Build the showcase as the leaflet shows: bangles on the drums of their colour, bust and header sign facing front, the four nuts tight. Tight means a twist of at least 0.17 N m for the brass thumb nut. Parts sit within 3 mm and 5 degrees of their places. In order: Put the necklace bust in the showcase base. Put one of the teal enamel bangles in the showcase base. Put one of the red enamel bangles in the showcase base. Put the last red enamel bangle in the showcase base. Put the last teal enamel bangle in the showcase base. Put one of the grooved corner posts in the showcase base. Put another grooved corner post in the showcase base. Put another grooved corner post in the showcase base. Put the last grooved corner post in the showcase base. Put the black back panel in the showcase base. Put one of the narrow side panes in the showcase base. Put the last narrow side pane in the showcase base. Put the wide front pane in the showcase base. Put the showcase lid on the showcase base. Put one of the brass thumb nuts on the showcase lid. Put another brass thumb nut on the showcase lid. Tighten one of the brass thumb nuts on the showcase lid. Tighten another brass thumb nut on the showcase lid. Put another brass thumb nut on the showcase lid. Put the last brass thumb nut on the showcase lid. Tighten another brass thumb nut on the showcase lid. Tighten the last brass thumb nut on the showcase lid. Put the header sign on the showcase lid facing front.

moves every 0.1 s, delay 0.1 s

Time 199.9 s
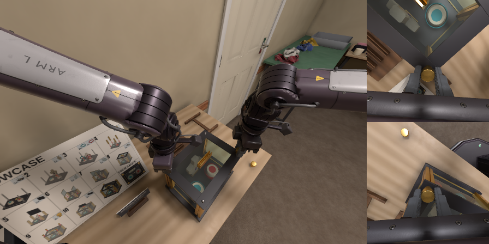C546 R551613316499600500472500404023e608524272 L487613302500600500482500402023e425502285 E503546

R500500498499558500500e497496501 L499500499500557500500
R500500498499559500500 L499500499500558500500
R500500498499556500510e500505503 L499500499500556500510e511490492
R500500498500541500509 L499500499500541500509
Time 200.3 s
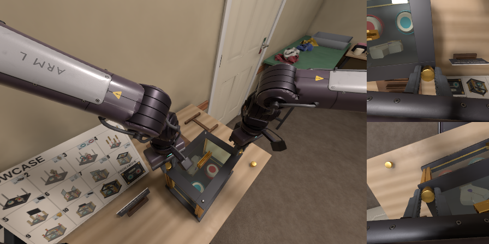C546 R551613316500600500408500461023e608524272 L486613301500600500413500451023e428498282 E503546

R500500498500524500500 L499500499501523500500
R500500498499511500500 L499500499501510500500
L500499499500503500500
hold
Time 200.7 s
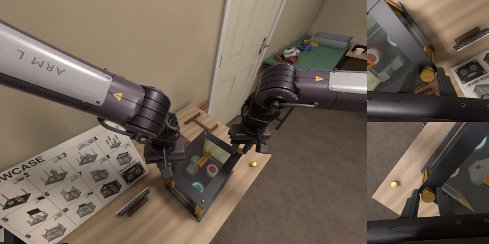C546 R551613316500600500400500503032e608525273 L486614301500600500400500491032e430495279 E503546

hold
hold
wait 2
R499499499500475500500 L499499499500476500500
R499499499501450500500e496494500 L499499499500451500500
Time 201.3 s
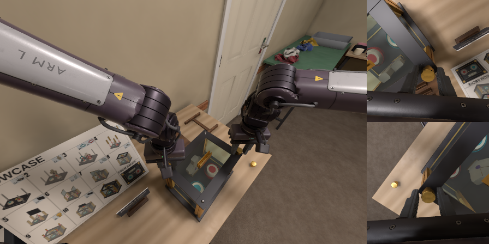C546 R551613316500600500400500502032e608525273 L486614301500600500400500491032e430496279 E503546

R499500499501442500500 L499500500500443500500
R499500498500442500500 L499500499500442500500e494510509
R499499499500442500500e495492500 L499500499500442501500
R500499499500442500500 L499499499501443501500
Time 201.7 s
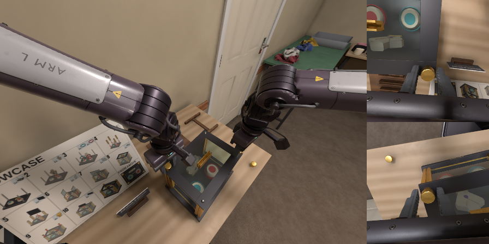C546 R551614316500600500429500429032e607523272 L486614302500600499437500422032e426500283 E503546

R500499498500441500500 L499500498501442500500
R499499499501441500500e493491500 L500500498500442500500
R499499499501441500500 L500499499500442500500
R499499499500441500500 L499499499500442500500e495509506
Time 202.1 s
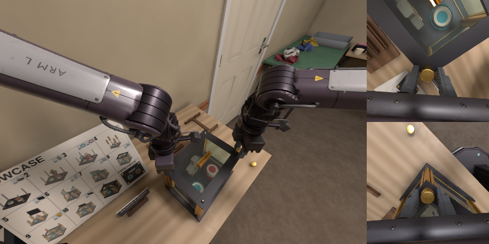C546 R551613316500600500511500401032e605519271 L486614301500600500520500402032e423504287 E503546

R499500499500442500500 L499500499500442500500
R500500499501442500500e499501502 L499500499500443500500
R500499499501441500500 L499500499500443500500
R500499499500442500500 L500499499501442501500e498509506
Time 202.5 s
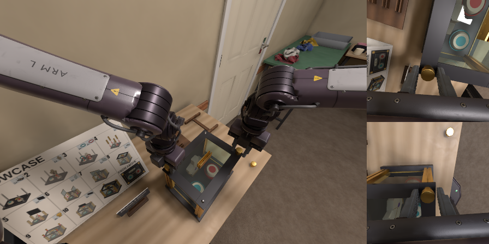C546 R551614316500600500584500446032e605517271 L486614302500600499588500453032e420509290 E503546

R499499499500442500500e499502503 L500500498500442501500
R499499499501441500500 L500500498500442500500
R500500499501441500500 L500499499500442500500e497509505
R499499499500442500500e499502502 L499499500500442501500
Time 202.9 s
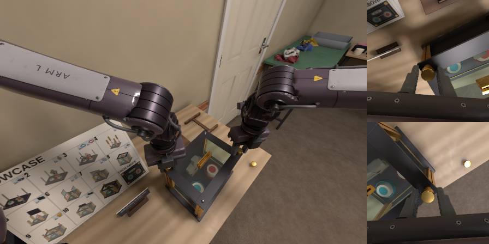C546 R551614316500600500591500541032e604517270 L486614301500600500588500548032e418514293 E503546

R499499498500442500500 L499499499500442501500
R500500499500441500500 L500500499500442500500
R500499499500441500500e499502503 L499500499501442500500e497509505
R499499499500442500500 L498500499500442500500
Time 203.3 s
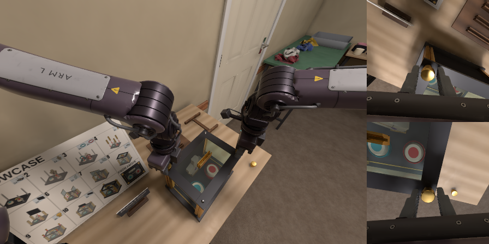C546 R551613316500600500525500597032e604517271 L486614302500600500519500598032e417518295 E503546

R499499499501442500500 L500499499500442500500e499508504
R499499499501444500484 L500500499500445501484
R500499499500459500500 L500499498500460500500
R500500498500476500500 L499500498500477500500
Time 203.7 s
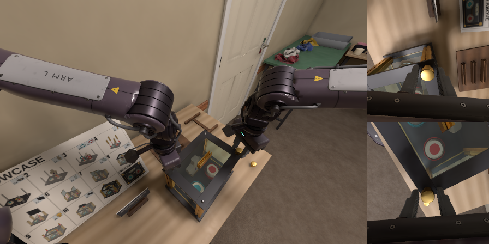C546 R551613316500600500452500588032e604516270 L486614302500600500447500585032e417520296 E503546

R499499499500490500500 L499500499500490500500
hold
hold
R500499499500500499500
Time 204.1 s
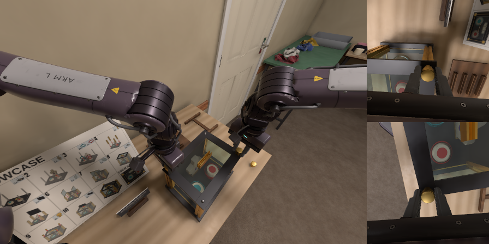C546 R551614316500600500434500575023e604515270 L486614301500600500430500572024e416522297 E503546

R500499499500500499492 L499499499500500500492
R500499499500500500500
hold
hold
R500499499500525500500 L499499499500524500500e502494498
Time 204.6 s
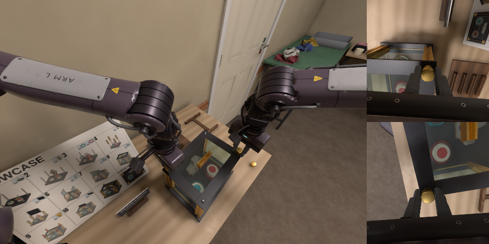C546 R551614316500600500434500575023e603515270 L486614301500600500430500572023e416522297 E503546

R500499499500549500500 L499499499500549500500
R500499499500558500500e501507504 L500499499500558500500
R500499499500558500500 L500499499500558499500e503491495
R500499498500558500500 L500499499500558499500
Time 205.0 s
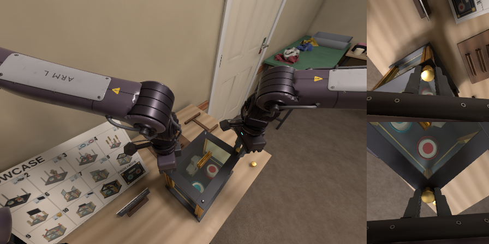C546 R551614316500600500497500600023e605517271 L486614302500600500492500600023e417519296 E503546

R500499498500559500500 L500499499500558500500
R500499498499559500500e501507504 L499499499500557500500e504491496
R500499498499559500500 L499499499500558500500
R500499498500558500500 L499499499500558500500e505490495
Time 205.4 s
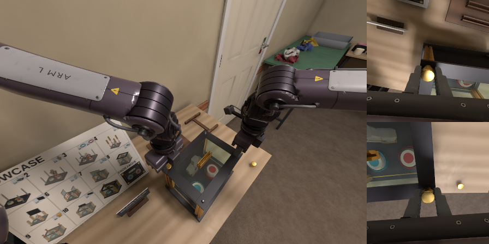C546 R551613316500600500576500565023e606521271 L486614301500600500571500570023e418515293 E503546

R500499498500559500500 L499499499500558500500
R500499498500559500500e501506503 L499499498500558500500
R500499498500559500500e498499502 L499499498500558499500
R500499498500558500500e497496501 L499499498500558499500
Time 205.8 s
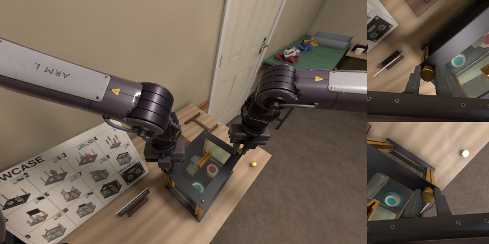C546 R551614316500600500598500482023e608524272 L486614301500600500599500490023e420511291 E503546

R500499498500558500500 L499499498500558500500
R500499498500559500500e500505502 L499499499500558500500e506490493
R500500498500559500500e497497501 L499500499500558500500
R500500498500558500500e497496501 L499500499500557499500
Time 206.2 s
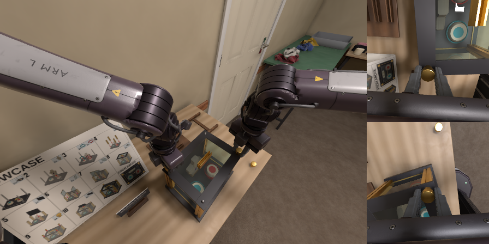C546 R551613316500600500547500412023e608524272 L486614301500600500555500417023e422506288 E503546

R500500498500558500500 L499500499500557499500
R500500499500559500500e501504502 L499500499500558500500
R500500499500559500500e498496500 L499500499500558500500
R500500499500559500500 L499500499500558500500
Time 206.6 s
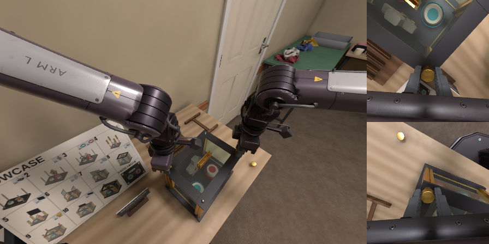C546 R551614316500600500462500408023e608524273 L486614302500600500472500404023e424502286 E503546

R500500499500559500500e500503502 L499500499500558500500e511489492
R500500499500559500500 L499500499500558500500
R500500499500555500510e497497501 L499500499500555500510
R500500499500540500509 L499500499500540500509
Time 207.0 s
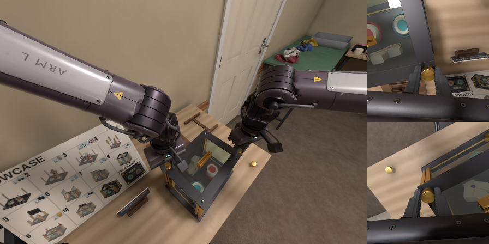C546 R551614316500600500404500471023e608525273 L486614302500600500408500460023e428498282 E503546

R500500499500524500500 L499500499500524500500
R500500499500511500500 L499499499500511500500
R499499499 L500499499
hold
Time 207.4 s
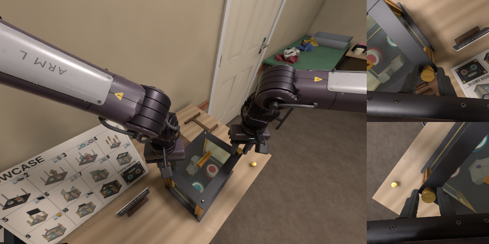C546 R551614316500600500400500503032e607524272 L486614302500600499400500491032e430496280 E503546

hold
hold
hold
R499499499500477500500e496494500 L499499499501477500500
R499499499500455500500 L499499499501454500500
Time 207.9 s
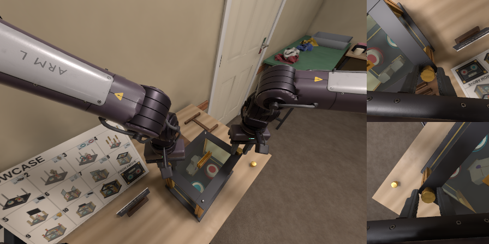C546 R551614316500600500400500503032e608524273 L486614301500600499400500491032e430496280 E503546

R499499499500448500500 L499500499500446500500e494509509
R499499498500447500500 L499500499500445500500
R499499499500446500500e495492500 L499500499500445500500
R500500499500446500500 L500499499500445500500
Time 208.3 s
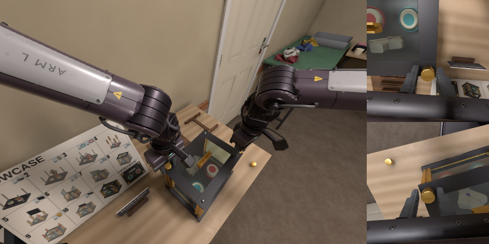C546 R551614316500600500424500435032e607521272 L486614302500600500434500425032e427499283 E503546

R500499499500447500500e494491500 L500499499500445500500
R499499498500447500500 L499500499500445500500
R499499499501447500500 L499500499500445500500e496509507
R499500499501446500500e500502502 L499500498500445500500
